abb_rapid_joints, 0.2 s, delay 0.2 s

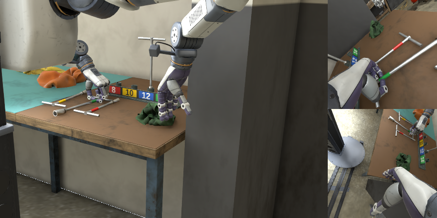R joints -15 102 -16 138 77 -47 -18, 286 -328 102, -13 -37 -92, 35 85 -39, 96, tips 15 -12 123, 21 106 124, 4 106 125, -13 107 122, -28 104 102. L joints 55 41 -77 81 101 -55 -65, 528 149 -5, 0 0 -100, 0 100 0, 0, tips 18 -36 105, 19 -54 107, 7 -43 72, -10 -40 64, -21 -39 58. Torso joints 724. Camera -650 -815 439, 83 47 -29, 50 -87 3
T_ROB_R: MoveAbsJ [-14.6,102.2,-16.3,138.5,77.5,-46.8,-17.7], vmax, fine, tool0;
T_ROB_R: g_MoveTo 96.0;
T_ROB_R: Set_thumb [14.9,-12.1,123.0];
T_ROB_R: Set_index [21.1,105.7,124.2];
T_ROB_R: Set_middle [4.0,106.3,125.3];
T_ROB_R: Set_ring [-12.5,106.7,121.6];
T_ROB_R: Set_little [-28.1,104.4,102.2];
T_ROB_L: MoveAbsJ [55.4,41.4,-76.9,80.8,100.6,-55.5,-65.1], vmax, fine, tool0;
T_ROB_L: g_MoveTo 0.0;
T_ROB_L: Set_thumb [17.8,-35.8,105.1];
T_ROB_L: Set_index [18.9,-54.3,106.6];
T_ROB_L: Set_middle [6.6,-43.2,72.2];
T_ROB_L: Set_ring [-9.7,-40.2,64.0];
T_ROB_L: Set_little [-21.4,-39.4,57.7];
Set_torso [724.1];

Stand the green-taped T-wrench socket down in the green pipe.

T_ROB_R: MoveAbsJ [-14.4,102.5,-16.6,138.5,77.4,-46.4,-17.7], vmax, fine, tool0;
T_ROB_R: Set_thumb [14.9,-12.0,123.1];
T_ROB_R: Set_ring [-12.6,106.7,121.6];
T_ROB_L: MoveAbsJ [56.1,44.4,-76.7,87.1,96.8,-52.6,-62.1], vmax, fine, tool0;
T_ROB_L: g_MoveTo 0.4;
T_ROB_L: Set_thumb [19.9,-53.0,95.9];
T_ROB_L: Set_index [23.0,-37.2,96.6];
T_ROB_L: Set_middle [6.6,-43.3,68.4];
T_ROB_L: Set_ring [-9.7,-40.2,59.4];
T_ROB_L: Set_little [-20.6,-40.4,54.2];
